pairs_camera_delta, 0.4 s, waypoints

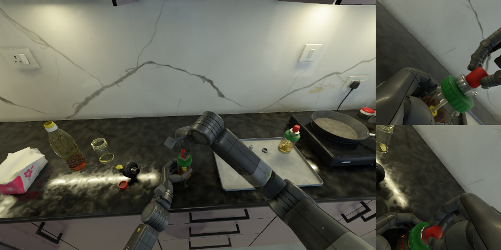R -17 100 609, -3 76 65, -47 -58 66, 15, tips 15 29 124, 24 58 125, 6 60 124, -10 43 56, -22 42 51. L -15 174 669, 78 -30 55, 62 51 -60, 52, tips 15 -14 124, 21 -81 125, 4 -82 125, -13 -82 122, -28 -89 109. Base. Head -3 40. Camera 625, 0 -77 -64

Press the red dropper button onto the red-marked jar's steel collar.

R: position x=+1 y=+16 z=+12 rotation rx=-1.0 ry=+0.4 rz=-0.5 grip=-15 thumb thumb_x=+5 thumb_y=+30 thumb_z=-12 index index_x=-3 index_y=-16 index_z=-6 middle middle_x=-1 middle_y=-14 middle_z=-6 ring ring_x=+0 ring_y=-1 ring_z=+0 little little_x=+0 little_y=+0 little_z=+0 | L: position x=+0 y=+0 z=+0 rotation rx=-0.2 ry=+0.1 rz=-0.1 grip=-15 thumb thumb_x=+2 thumb_y=-31 thumb_z=-7 index index_x=+0 index_y=+17 index_z=-3 middle middle_x=+0 middle_y=+12 middle_z=-2 ring ring_x=+0 ring_y=+5 ring_z=-1 little little_x=+0 little_y=+1 little_z=+1 | base forward=+0 left=+0 turn_left=+0.0 | head pan=+0.1 tilt=-0.1
